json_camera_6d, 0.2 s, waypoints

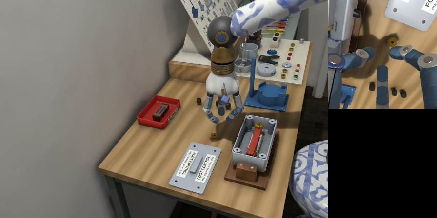R 166 20 885, 10 81 58, -82 -27 51, 25, tips 0 -20 147, 18 10 147, -18 10 146. Base. Camera 638, -10 -80 -59
{"arm": {"position": [0.166, 0.020, 0.885], "rotation": [-0.566, 0.527, -0.634, -0.818, -0.266, 0.510], "gripper": 0.025, "thumb": [0.000, -0.020, 0.147], "index": [0.018, 0.010, 0.147], "middle": [-0.018, 0.010, 0.146]}, "base": [0.000, 0.000, 0.000]}

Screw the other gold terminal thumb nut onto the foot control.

{"arm": {"position": [0.153, 0.025, 0.894], "rotation": [-0.213, 0.596, -0.774, -0.972, -0.049, 0.230], "gripper": 0.025, "thumb": [0.000, -0.021, 0.147], "index": [0.018, 0.010, 0.147], "middle": [-0.018, 0.010, 0.147]}, "base": [0.000, 0.000, 0.000]}
